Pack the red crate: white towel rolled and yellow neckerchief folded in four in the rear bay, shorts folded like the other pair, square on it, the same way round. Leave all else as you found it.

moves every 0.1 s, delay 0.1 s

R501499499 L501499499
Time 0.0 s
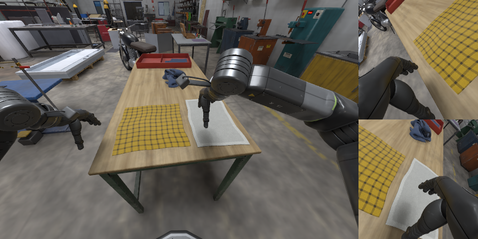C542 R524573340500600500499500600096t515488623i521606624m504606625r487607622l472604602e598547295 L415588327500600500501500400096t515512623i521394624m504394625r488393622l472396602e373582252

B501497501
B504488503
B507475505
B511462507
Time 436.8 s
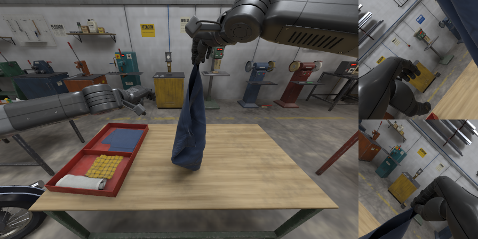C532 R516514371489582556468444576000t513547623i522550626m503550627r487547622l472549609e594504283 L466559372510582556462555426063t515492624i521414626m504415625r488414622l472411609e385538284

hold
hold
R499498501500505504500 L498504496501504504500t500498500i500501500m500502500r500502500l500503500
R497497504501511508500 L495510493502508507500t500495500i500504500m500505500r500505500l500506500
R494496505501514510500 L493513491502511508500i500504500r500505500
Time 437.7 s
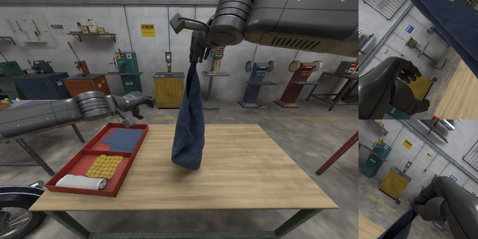C532 R514514374488580559493440580000t513547623i522550626m503550627r487547622l472549609e589502285 L463566369509581558443552436050t515485624i521420626m504421625r488421622l472419609e381540280

R496497505501513511500e481494503 L494512492502510508500t500493499i500505499m500503499
R496497505501513510500 L494513491503510508500t500502501i500501500m500501500
R496496504501513510500 L494512491503511508500t500503500i500499500
R496497505501514510500 L494513491502511508500e497494492
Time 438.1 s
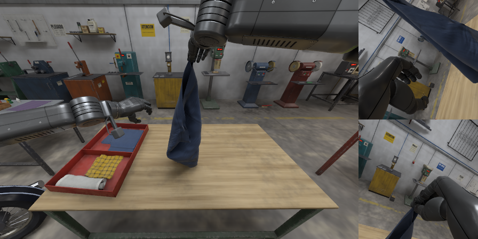C532 R511513377488577562517440578000t513547623i522550626m503550627r487547622l472549609e581500286 L460571366508580559429546447041t515480624i521425625m504423625r488422622l472420609e378541276

R496497505501514510500 L494512492502511508500e498490492
R496497505501514510500 L495513491502511509500
R496497504501513510500 L495513492502509507500
R497498503501510509500 L497510493500502500500
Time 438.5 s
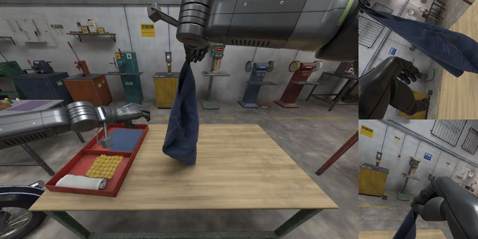C532 R509512380490575565540443572000t513547623i522551626m503550627r487547622l472549609e572499289 L457577363508579560417539461047t515484624i521422625m504423625r488422622l472420609e377538272

R499498501501507507500 L500507495498496492500
R500498500501505506500 L502505496497492488500
R500498500501505506500 L503504496497490487500
R500499501501505506500 L502504496498490487500
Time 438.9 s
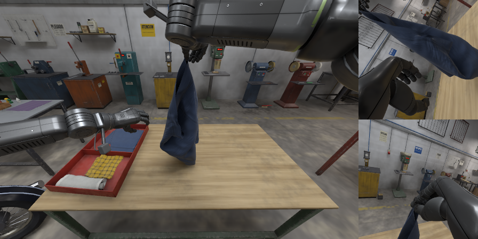C532 R508512381489573567553447566000t513547623i522551626m503550627r487547622l472549609e567500290 L456581361512579559420544458047t515484624i521422625m504423625r488422622l472420609e375542270

R499499501501505506500 L502504496498490487500
R499498500501506506500 L501504497497490486500
R499498500500506506500 L501504497497490486500
R499498500500505506500 L501505496498490486500
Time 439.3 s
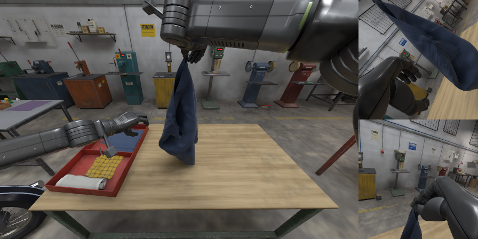C532 R507512382488572569562451561000t513547623i522551626m503550627r487547622l472549609e564501292 L457583360519579559436555446047t515484624i521422625m504423625r488422622l472420609e372553269

R500498500501505506500e491499500 L502505496498490487500
R500498500501505506500 L503504496497491487500
R500498500501505506500 L502504496497491487500
R499499500501505506500 L502505496498490487500
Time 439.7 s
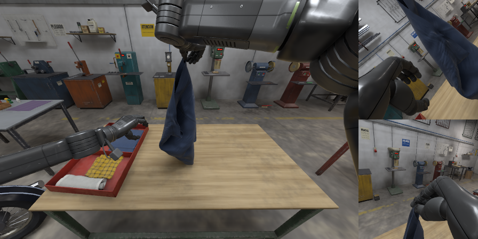C532 R506512383488570570570456556000t513547623i522551626m503550627r487547622l472549609e561501292 L457585359525577559456563436047t515484624i521422625m504423625r488422622l472420609e372562268

R499499500501506506500 L502505497498490486500
R499499500501506506500 L502504496498491486500
R500499501501506506500 L502504496497491486500
R500498500501505506500 L502504496497490487500
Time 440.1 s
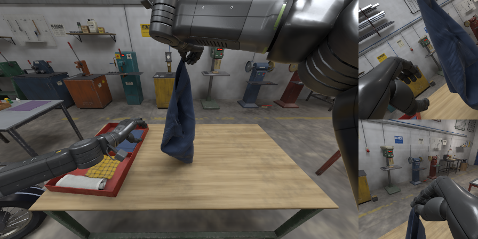C532 R505512384487569572577461551000t513547623i522551626m503550627r487547622l472549609e557502293 L458587359531574560475567430047t515484624i521422625m504423625r488422622l472420609e372569267

R499498500501505506500 L503505496497490487500e503510503
R499498500501505506500 L502505496497490487500
R499499500501505506500 L502505496497490487500
R499499500501505506500 L502505496498491487500
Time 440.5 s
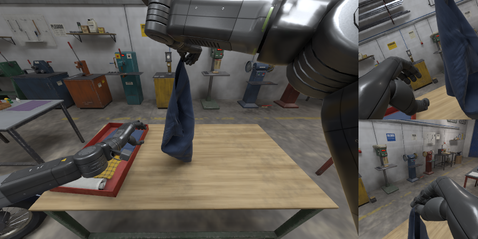C532 R505512385487567573583467545000t513547623i522551626m503550627r487547622l472549609e554503294 L458589357536570562498567426047t515484624i521422625m504423625r488422622l472420609e373573268

R500499500501506506500 L502505496498491487500
R499498500501506506500 L502505496497490487500
R499498500501505506500 L503505496497490487500
R500498500501505506500e491507505 L502505496497490487500
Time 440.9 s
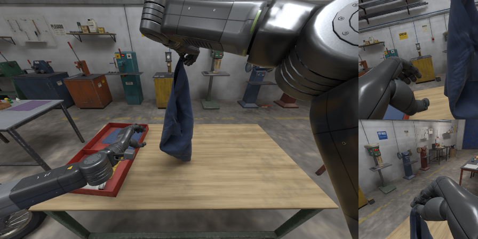C532 R504512385487565575589473538000t513547623i522551626m503550627r487547622l472549609e550504295 L459591356541565564520563425047t515484624i521422625m504423625r488422622l472420609e375579269

R500499500501505506500 L502505496498491487500
R499499501501505506500 L502505496498490487500
R499498501501505506500e489508506 L503505496497490487500
R499498500501505506500 L503505496497490487500
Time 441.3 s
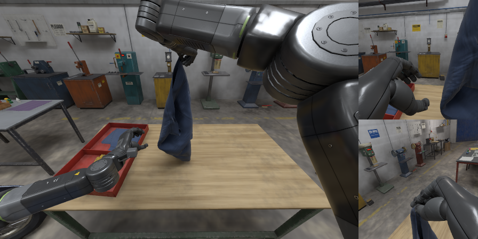C532 R503512386487563577593481531000t513547623i522551626m503550627r487547622l472549609e547506296 L459594355544558568544553427047t515484624i521422625m504423625r488422622l472420609e378585271

R499499500501506506500 L502505496498491487500
R499499500501506506500e488509504 L503506496498491487500e509512505
R499498500501505506500 L502505496497490487500
R499498500501505506500 L503504496497490487500
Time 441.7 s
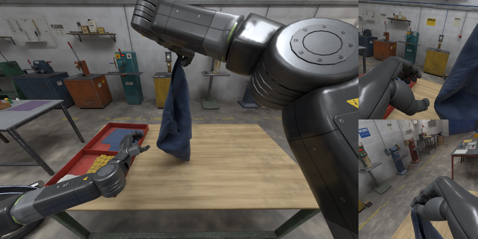C532 R502512387488561578597489523000t513547623i522551626m503550627r487547622l472549609e543510298 L460597354545553572562540432047t515484624i521422625m504423625r488422622l472420609e382591273

R500498500501505506500e487508502 L503505496497491487500
R499499500501505506500 L503505496497491487500
R500499500501506506500 L502505496497490487500
R499498500501506506500 L502505496498490487500
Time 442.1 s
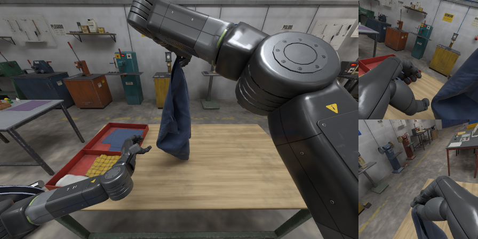C532 R501512388489560579599497517000t513547623i522551626m503550627r487547622l472549609e538512299 L461599353544548576576524440047t515484624i521422625m504423625r488422622l472420609e387596275

R499498500501505506500 L502505496498490487500e513512504
R499498500501505506500 L503505496497490487500
R500498500501505506500 L504504496497491488500
L503503497498495492500
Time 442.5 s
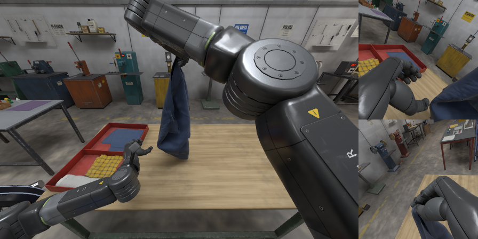C532 R500512389490558581599504509000t513547623i522551626m503550627r487547622l472549609e532514298 L461601352542542581587507452047t515484624i521422625m504423625r488422622l472420609e392602277

R501499498
hold
hold
hold
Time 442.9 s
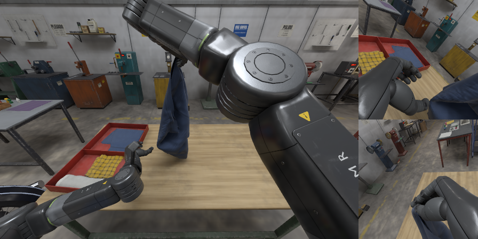C532 R499512389490557581600507507000t513547623i522551626m503550627r487547622l472549609e530515298 L461602352541541582590499456047t515484624i521422625m504423625r488422622l472420609e394604277

hold
hold
R503498498 L502498500
R504498498
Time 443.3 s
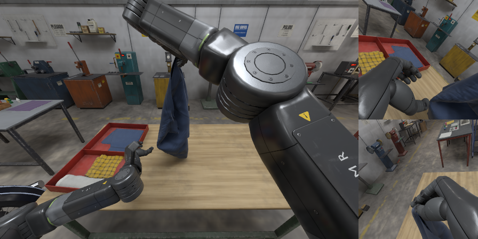C532 R499512389490557581600507507000t513547623i522551626m503550627r487547622l472549609e530515298 L461602352541541582590499455047t515484624i521422625m504423625r488422622l472420609e394604277

hold
hold
R501499497
hold
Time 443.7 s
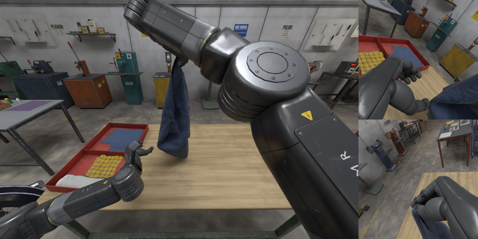C532 R500512389490557581600507507000t513547623i522551626m503550627r487547622l472549609e531515298 L462602352541541582589500455047t515484624i521422625m504423625r488422622l472420609e394604278

hold
hold
hold
hold
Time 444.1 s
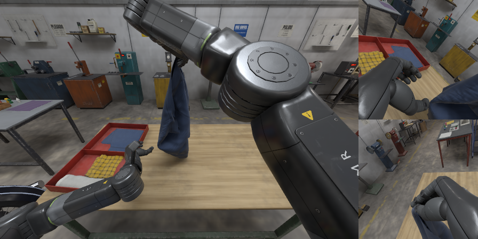C532 R500512389490557581600507507000t513547623i522551626m503550627r487547622l472549609e531515298 L462602352541541582589500455047t515484624i521422625m504423625r488422622l472420609e395604278

hold
hold
hold
hold
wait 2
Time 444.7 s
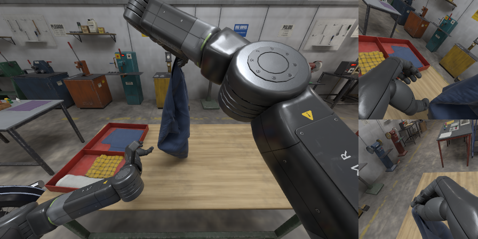C532 R500512389490557581600507507000t513547623i522551626m503550627r487547622l472549609e531515298 L462602352541541582589500455047t515484624i521422625m504423625r488422622l472420609e395604278

hold
hold
R503487497504501501500 L500487498
R504476496507501501500 L499475497
R505470495509500502500 L498467497e500488511
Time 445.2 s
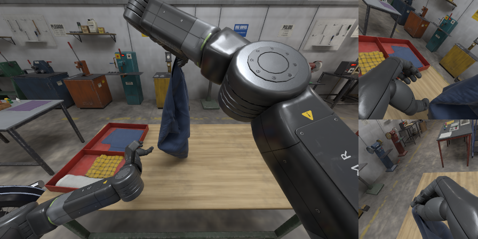C532 R500511389491556582600507506000t513547623i522551626m503550627r487547622l472549609e531514298 L461601352541541582590499455047t515484624i521422625m504423625r488422622l472420609e395604278

R505470495510500502500 L498468497e500486512
R506470496510500501500 L498468497e501486512
R505470496510500501500 L498468497e501487511
R505471496509500501500 L498468497e502486512
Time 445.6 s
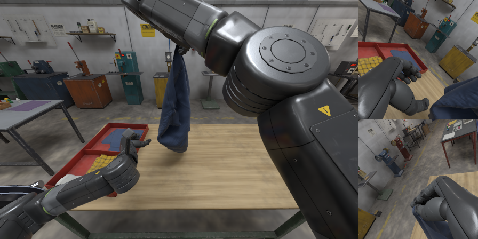C532 R501499388490545589599508507000t513547623i522550626m503550627r487547622l472549609e532511296 L460588351541541582590499456047t515484624i521422625m504423625r488422622l472420609e395599283

R505472496509500501500 L498470498e502487511
R504481497506500501500 L500479498e502491508
R502492498503500501500
hold
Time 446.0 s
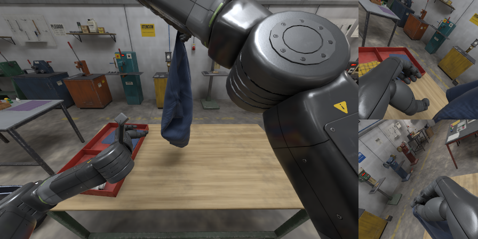C532 R503488388489535593599508508000t513547623i522550626m503550627r487547622l472549609e532508293 L459577351541541582590499455047t515484624i521422625m504423625r488422622l472420609e395594287

hold
hold
hold
hold
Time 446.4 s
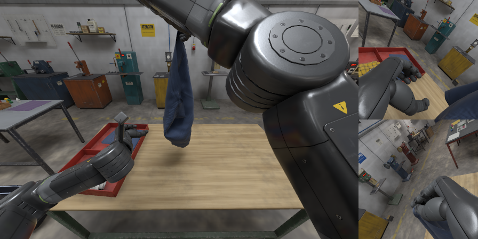C532 R502488388489534593599509508000t513547623i522550626m503550627r487547622l472549609e532508293 L459577351541541582590499455047t515484624i521422625m504423625r488422622l472420609e396594287

hold
R502498498
hold
hold
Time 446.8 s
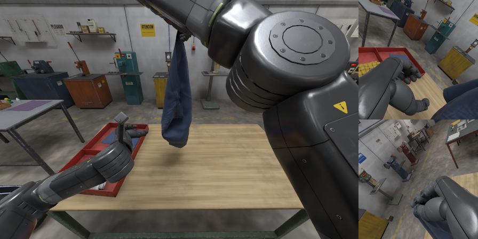C532 R503488388489534593599509508000t513547623i522550626m503550627r487547622l472549609e532508293 L459577351541541582589499455047t515484624i521422625m504423625r488422622l472420609e395594287

hold
hold
hold
hold
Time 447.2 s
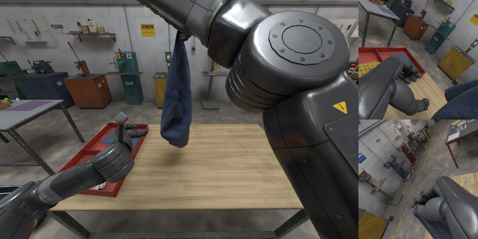C532 R502488388489534593599508508000t513547623i522550626m503550627r487547622l472549609e532508293 L459577351541541582589499455047t515484624i521422625m504423625r488422622l472420609e396594287

hold
hold
hold
hold
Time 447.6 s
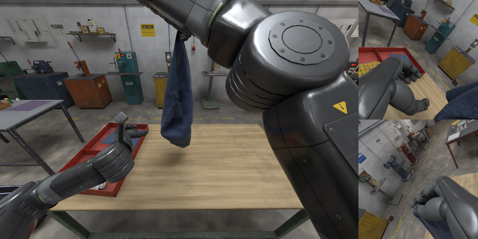C532 R502488388489534593599508508000t513547623i522550626m503550627r487547622l472549609e532508293 L459577351541541582590499455047t515484624i521422625m504423625r488422622l472420609e395594287

hold
hold
hold
hold
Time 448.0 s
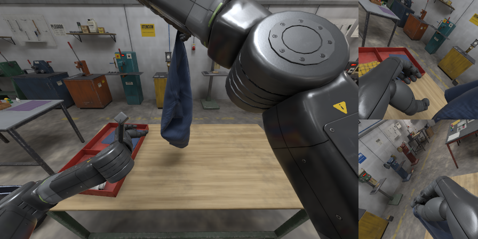C532 R502488388489534593599508508000t513547623i522550626m503550627r487547622l472549609e532508293 L459577351541541582590499455047t515484624i521422625m504423625r488422622l472420609e395594287

hold
hold
hold
hold
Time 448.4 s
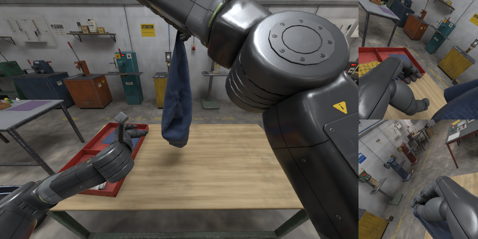C532 R502488388489534593599508508000t513547623i522550626m503550627r487547622l472549609e532508293 L459577351541541582590499455047t515484624i521422625m504423625r488422622l472420609e396594287

hold
hold
hold
hold
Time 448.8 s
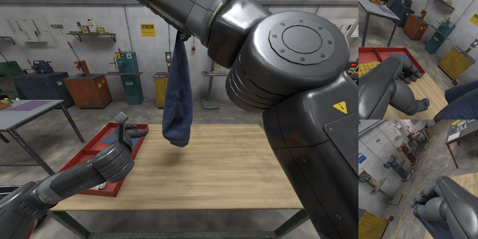C532 R502488388489534593599508508000t513547623i522550626m503550627r487547622l472549609e532508293 L459577351541541582590499455047t515484624i521422625m504423625r488422622l472420609e395594287

hold
hold
hold
hold
